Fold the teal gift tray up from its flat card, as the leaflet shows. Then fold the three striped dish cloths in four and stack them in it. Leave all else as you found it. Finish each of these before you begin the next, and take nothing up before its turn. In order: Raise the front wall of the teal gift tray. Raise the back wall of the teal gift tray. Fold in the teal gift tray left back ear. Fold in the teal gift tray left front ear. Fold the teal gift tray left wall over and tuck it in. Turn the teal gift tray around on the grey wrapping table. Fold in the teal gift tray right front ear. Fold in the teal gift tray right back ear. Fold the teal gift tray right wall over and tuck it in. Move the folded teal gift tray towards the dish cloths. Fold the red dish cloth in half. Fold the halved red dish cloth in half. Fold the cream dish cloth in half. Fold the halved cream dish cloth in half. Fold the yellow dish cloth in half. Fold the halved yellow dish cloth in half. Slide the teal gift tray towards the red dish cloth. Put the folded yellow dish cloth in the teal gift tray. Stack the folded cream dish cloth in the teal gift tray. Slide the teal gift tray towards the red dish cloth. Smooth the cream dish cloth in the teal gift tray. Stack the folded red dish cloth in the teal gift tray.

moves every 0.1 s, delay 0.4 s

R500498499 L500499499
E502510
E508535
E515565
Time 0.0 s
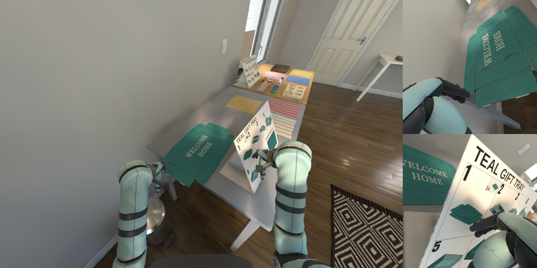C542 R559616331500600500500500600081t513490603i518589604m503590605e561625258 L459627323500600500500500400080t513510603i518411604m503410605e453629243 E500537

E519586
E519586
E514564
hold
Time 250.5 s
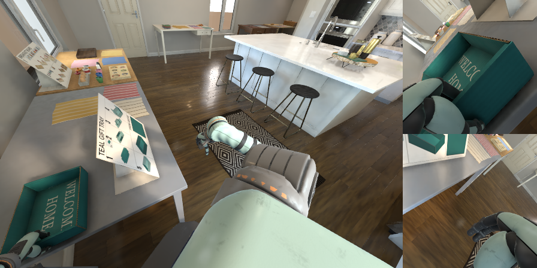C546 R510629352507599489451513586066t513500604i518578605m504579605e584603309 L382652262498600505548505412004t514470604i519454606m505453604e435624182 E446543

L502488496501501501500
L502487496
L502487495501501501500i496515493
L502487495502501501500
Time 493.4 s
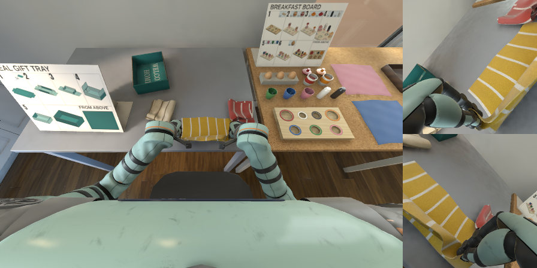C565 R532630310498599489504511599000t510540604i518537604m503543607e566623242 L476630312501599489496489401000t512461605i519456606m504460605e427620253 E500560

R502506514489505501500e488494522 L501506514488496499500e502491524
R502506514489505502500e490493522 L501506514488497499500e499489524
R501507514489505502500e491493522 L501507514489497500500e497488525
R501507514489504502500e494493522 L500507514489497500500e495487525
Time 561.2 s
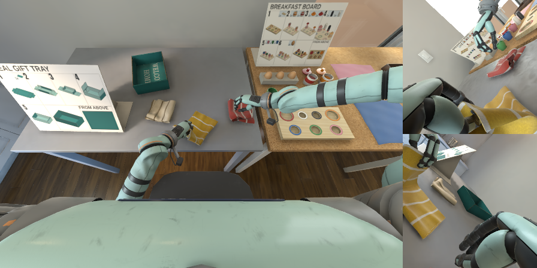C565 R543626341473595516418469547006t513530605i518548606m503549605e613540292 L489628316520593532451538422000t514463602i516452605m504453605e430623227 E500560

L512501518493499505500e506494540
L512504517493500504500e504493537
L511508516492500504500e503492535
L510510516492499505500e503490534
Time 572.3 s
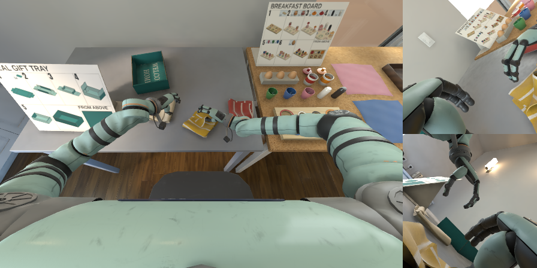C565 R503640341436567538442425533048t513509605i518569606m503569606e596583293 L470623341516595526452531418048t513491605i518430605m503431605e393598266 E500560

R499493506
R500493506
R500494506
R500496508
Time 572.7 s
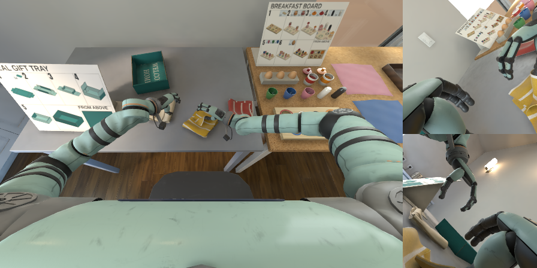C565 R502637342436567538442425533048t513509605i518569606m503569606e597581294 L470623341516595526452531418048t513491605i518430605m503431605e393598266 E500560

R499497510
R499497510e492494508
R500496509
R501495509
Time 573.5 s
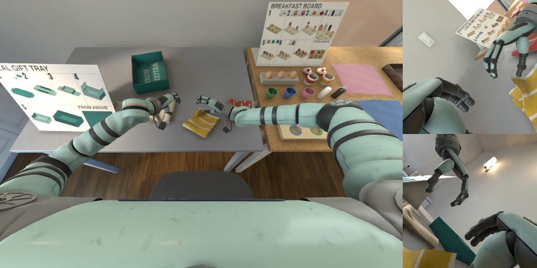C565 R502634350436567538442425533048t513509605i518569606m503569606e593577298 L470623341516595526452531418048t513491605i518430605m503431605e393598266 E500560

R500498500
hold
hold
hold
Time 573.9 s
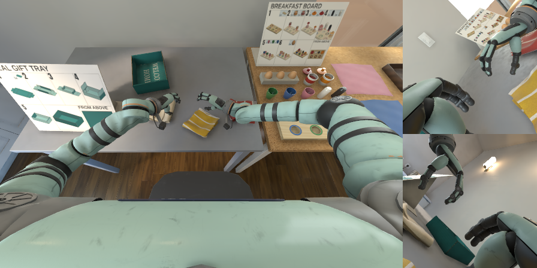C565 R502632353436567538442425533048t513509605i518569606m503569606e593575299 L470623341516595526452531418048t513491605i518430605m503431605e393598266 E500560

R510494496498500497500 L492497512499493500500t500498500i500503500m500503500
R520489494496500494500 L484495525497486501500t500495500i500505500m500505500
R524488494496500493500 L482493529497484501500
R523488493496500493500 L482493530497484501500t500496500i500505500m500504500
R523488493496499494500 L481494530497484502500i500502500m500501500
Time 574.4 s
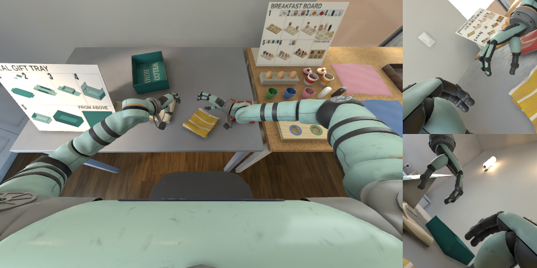C565 R503632353436567537442426534048t513509605i518569606m503569606e593575299 L470623342516595526453531417048t513491605i518430605m503431605e393598266 E500560

R523488493496499494500e515472497 L481493530497484502500t501487498i500509499m500504499
R522488493496500493500 L481493530497483501500t500498500i500502500m500501500
R521489493496500493500 L481494529497484501500t501488497i500508498m500505499
R521492492496499494500 L479498527498487501500t500504500i500497500m500499500
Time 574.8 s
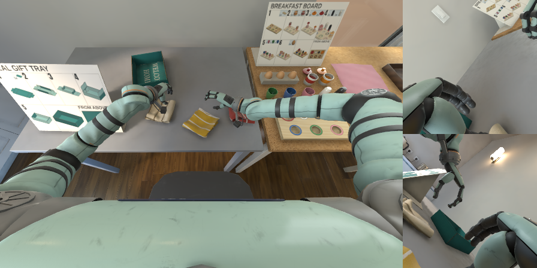C565 R515627350445577533434436539048t513509605i518569606m503569606e604565297 L460621357507597524476525406037t513486605i518436605m503436605e399598273 E500560

R520493492496499495500 L478502524498490501500m500499501
R518494491497500495500 L478503523497491500500t499507501m500498501
R518496490497500495500 L478503522497491500500
R518496491497500495500 L478504522497491500500
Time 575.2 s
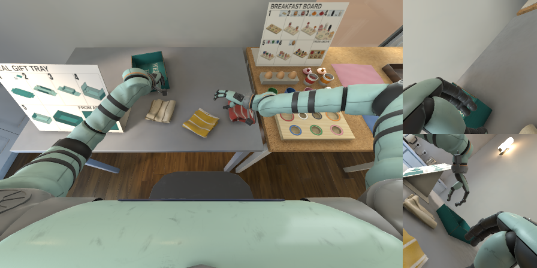C565 R525623347452584528428445542048t513509605i518569606m503569606e610554294 L451620370501598520498520402024t513477603i518442604m503439604e404596281 E500560

R518495491497500495500 L478503523497491500500
R518495490497500495500 L478503523497491500500
R516496491497500495500 L479505521498492500500
R510497494 L483512517498494500500
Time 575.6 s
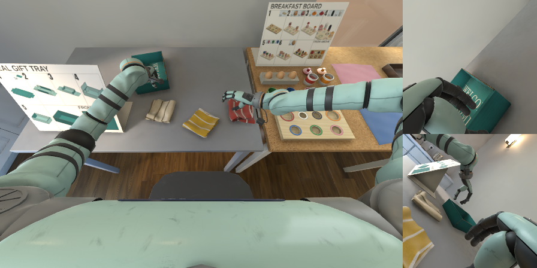C565 R533622344458588524424452544048t513509605i518569606m503569606e613549291 L443622379499599515509515402033t513484604i518438605m503437605e406594285 E500560

L487519511498496500500
L493521505
L497520501
L499519499
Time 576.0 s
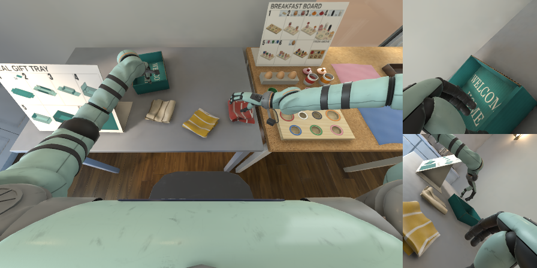C565 R540621340464591521422459546048t513509605i518569606m503569606e616542288 L434625389499599510522510403034t513484604i518438605m503437605e410590292 E500560

L500517498
L500509498
L500502499
hold
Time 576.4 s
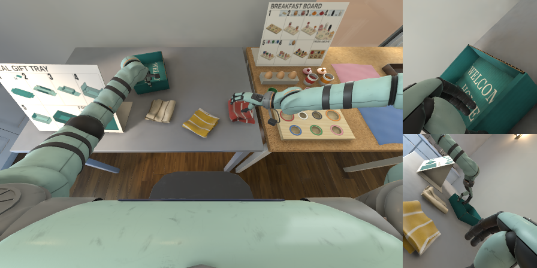C565 R541621340465591520421459546048t513509605i518569606m503569606e617541288 L431636391498600508524508403034t513484604i518438605m503437605e415590293 E500560

hold
hold
hold
L499498498
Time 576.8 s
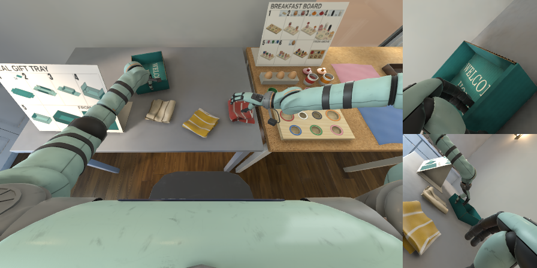C565 R541621340465591520421459546048t513509605i518569606m503569606e616541288 L431639391498600509524509403034t513484604i518438605m503437605e415590293 E500560

R498499498 L499497498
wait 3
Lt500495500i500504500m500505500
hold
Li500504500m500505500
Lt500496500i500504500m500505499
Li500504500m500505500
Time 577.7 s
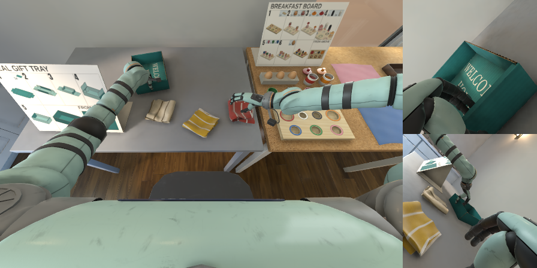C565 R540621340465591520421459546048t513509605i518569606m503569606e617541288 L431639391498600509524509403034t513484604i518438605m503437605e415590293 E500560

Lt500497500i500504500m500505500
Lt500497500i500504500m500504500
Lt500497500i500504500m500505500
Lt500497500i500504500m500505500
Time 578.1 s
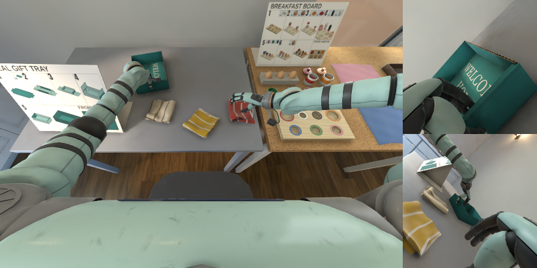C565 R540621340465591520421459546048t513509605i518569606m503569606e617541288 L431639391498600509524509403023t513479604i518442605m503443605e415590293 E500560

Lt500496500i500504500m500505500
Lt500496500i500504500m500505500
Lt500496500i500504500m500505500
Lt500501500i500504500m500500499
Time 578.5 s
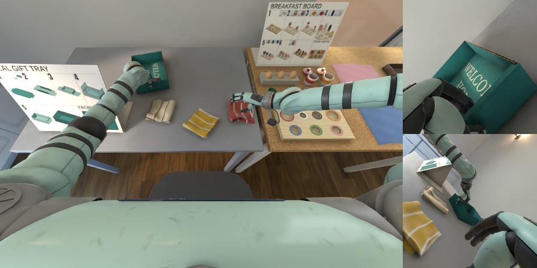C565 R540621340465591520421459546048t513509605i518569606m503569606e617541288 L431639391498600509524509403014t513475604i517448605m503450605e415590293 E500560

Li500505500m500500499
Lt500498500i500502500m500502499
Lt500492498i500502499m500505499
Lt501486496i500505497m501506498
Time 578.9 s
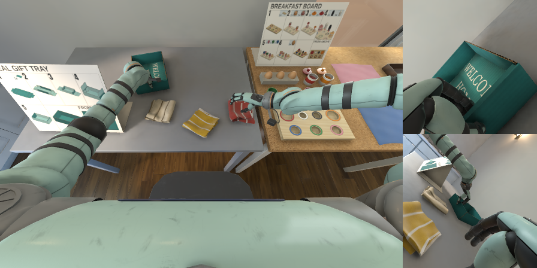C565 R540621340465591520421459546048t513509605i518569606m503569606e617541288 L431639391498600509524509403007t513473605i517452605m503453606e415590293 E500560

Lt501484495i499507497m501506498
Li499507497
Lm500506497
Lm500507497
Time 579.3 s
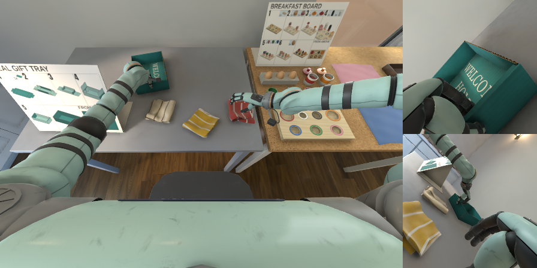C565 R540621340465591520421459546048t513509605i518569606m503569606e616541288 L431639391498600509524509403005t513472604i518454605m503454606e415590293 E500560

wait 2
L504499498
L509499498
L511499498
L512499498500501500500
L517499498500502500500e506498504
L522499497500503500500
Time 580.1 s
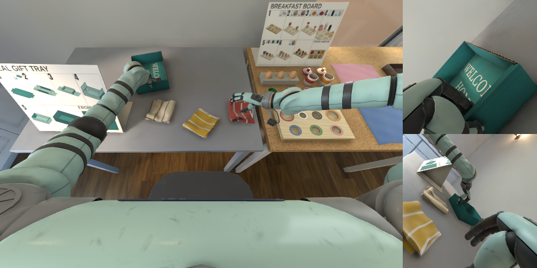C565 R540621340465591520421459546048t513509605i518569606m503569606e617541288 L432639391498600509524509403005t513472604i517454605m503454606e415591293 E500560

L523499496500503500500
L524499496500503500500
L524499496500503500500
L524499496500503500500
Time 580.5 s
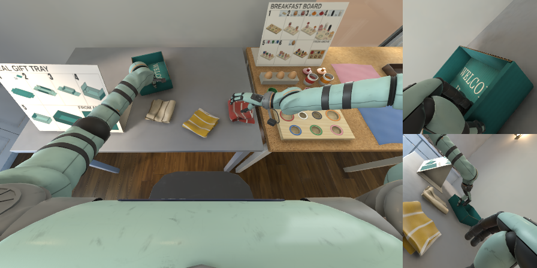C565 R540621340465591520421459546048t513509605i518569606m503569606e616541288 L438639390498600509522509403004t513471604i517454605m503455606e418591294 E500560

L524499496500503500500
L523499495500503499500
L523499495500503499500
L522499496500503500500t498487495i500509496
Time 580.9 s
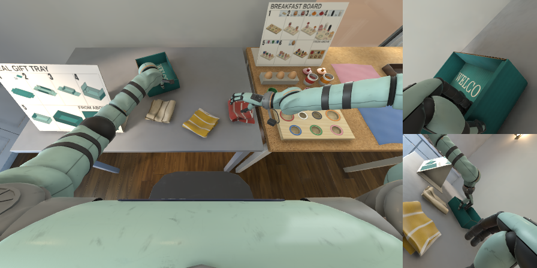C565 R540621340465591520421459546048t513509605i518569606m503569606e616541288 L448639389498600509518509402004t514471604i517453605m503456605e422592295 E500560

L513499497
hold
R499498499 L500499499
hold
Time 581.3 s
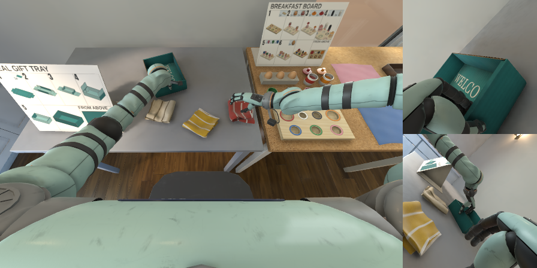C565 R540621340465591520421459546048t513509605i518569606m503569606e616541288 L460639387499600509513509401004t515471604i517453605m503456605e428593295 E500560

L500499499t498484494i500510496m501506497
L502499500500503500500t499475489i499516493m501509495
L505499500500505500500t500472487i499518492m501510494
L507499500501506500500
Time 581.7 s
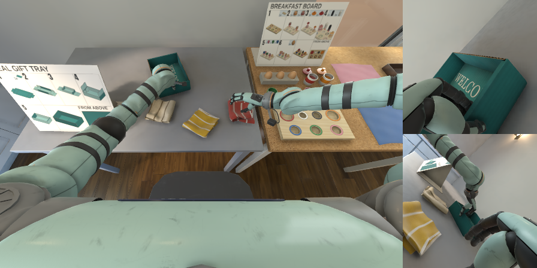C565 R540621340465591520421459546048t513509605i518569606m503569606e616541288 L463639387499600509512509401004t514471604i517453605m503456605e428593295 E500560

L507499500501507500500i495515492
L507499501500507499500
L508500500500506499500
L513500499500505500500
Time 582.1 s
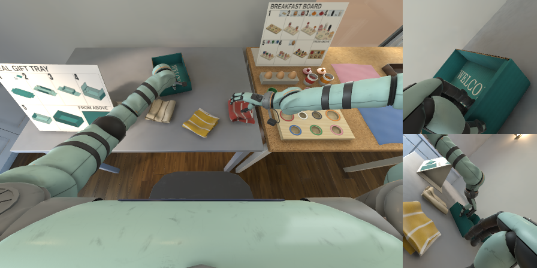C565 R540621340465591520421459546048t513509605i518569606m503569606e616541288 L464639388499600508509508401003t515472604i521455605m505456605e429593296 E500560

L519499497500504500500t502471486i495513494m497512493
L522499497500504500500
L523499497500504500500
L522500497500504500500t504471486i493511494m498514492
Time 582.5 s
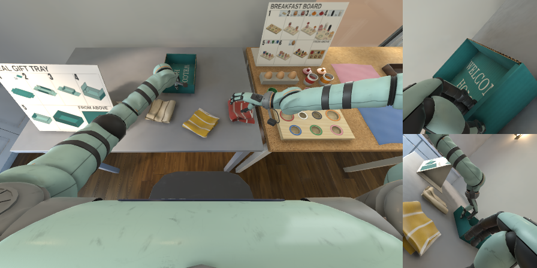C565 R540621340465591520421459546048t513509605i518569606m503569606e616541288 L468639388500600509498509400003t513472604i522456604m507455605e430592297 E500560

L522500497500504499500
L521499496t507472487i494512494e512496504
L521499495
L520499495t508471486i498514493m503513493
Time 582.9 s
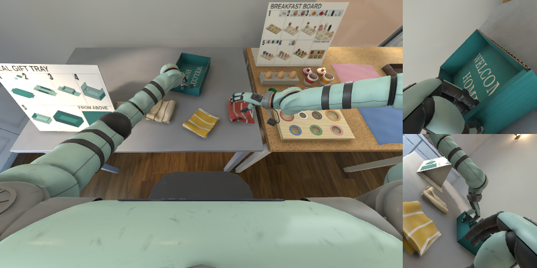C565 R540621340465591520421459546048t513509605i518569606m503569606e616541288 L478639387500600508492508401003t511471604i523457604m506454606e436591298 E500560

L520499494
L520499494
L519499495i497516492
L511500496
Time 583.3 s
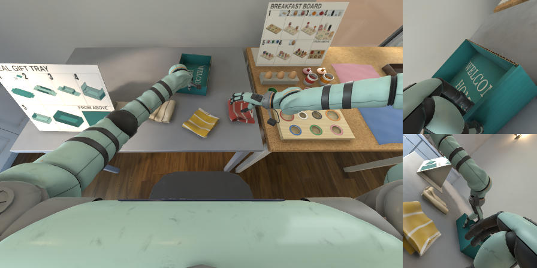C565 R540621340465591520421459546048t513509605i518569606m503569606e616541288 L486639386501600508489508401003t511471604i517455605m501455605e440590299 E500560

L503499498
hold
hold
L502500492501500500500
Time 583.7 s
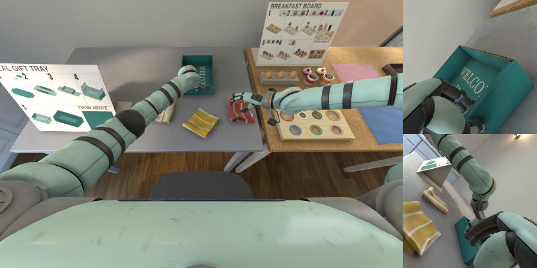C565 R540621340465591520421459546048t513509605i518569606m503569606e616541288 L496639384501600508489508401003t515471604i521455605m508456605e446590299 E500560

L505500485
L506500482
L505500482500500501500
L503500483500499501500m497513492
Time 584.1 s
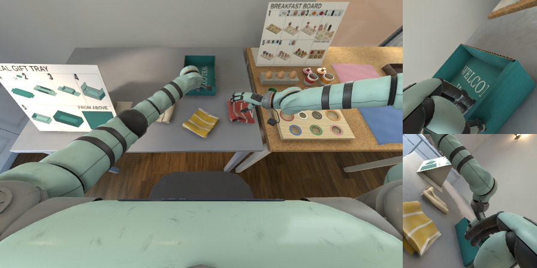C565 R540621340465591520421459546048t513509605i518569606m503569606e616541288 L497639384501600508490509401003t515471604i521455605m508456605e446591298 E500560

L501500484
L501500484500499500500
L500500485t504472486i495516492m501511493e496506494
L500500485500499500500e496506494
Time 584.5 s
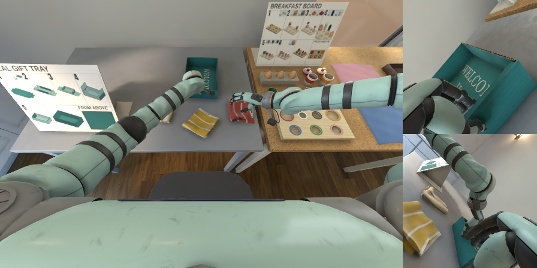C565 R540621340464591520421459546048t513509605i518569606m503569606e616541288 L499639378501600509489509401003t515471604i521455605m508455605e445595296 E500560

L500500486e497507494
L499500491500499500500m503509495
hold
Lt502473487i497519491
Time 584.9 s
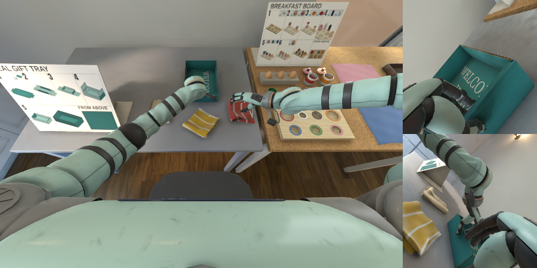C565 R540621340464591520421459546048t513509605i518569606m503569606e616541288 L500639371501600510491510401003t515471604i520454605m501456605e443599291 E500560

hold
Lt501479491i498514493m501508496
Lt500493498i499505498m501503499
Lt500501500i499500500m500499500
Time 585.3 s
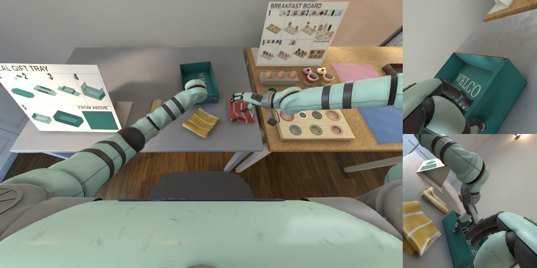C565 R540621340464591520421459546048t513509605i518569606m503569606e616541288 L501639368501600510492510401003t516470604i520453605m502456605e442601290 E500560

Lt500501500i499499500
Lt500501500i500498500m500498500
Lt500502500i500498500m500498500
Lt500505500i500494500m500492500
Lt498512500i500489500m500486500
Lt498509500i499490500
Lt498505500m501492500
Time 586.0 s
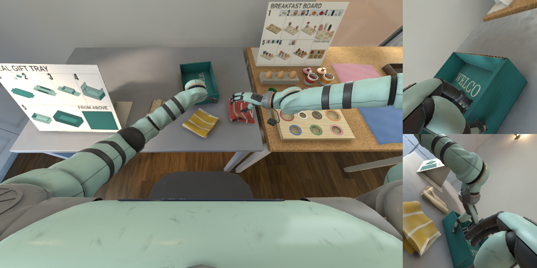C565 R540621340464591520421459546048t513509605i518569606m503569606e616541288 L501639368500600509492509401007t516473604i519451606m502454605e442601290 E500560

hold
hold
Lt499499500
hold
